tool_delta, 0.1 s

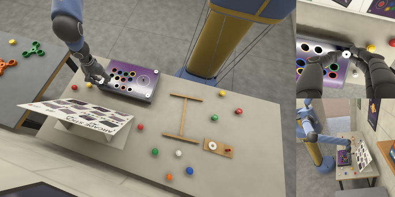R -283 683 405, 1 100 1, -99 1 16, 21, tips 0 -22 176, 15 22 178, -15 21 178. Base. Camera 765, -1 92 40, 100 1 0

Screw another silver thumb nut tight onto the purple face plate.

R501499498499500512495t500503499i500497499m500497499 B500500500
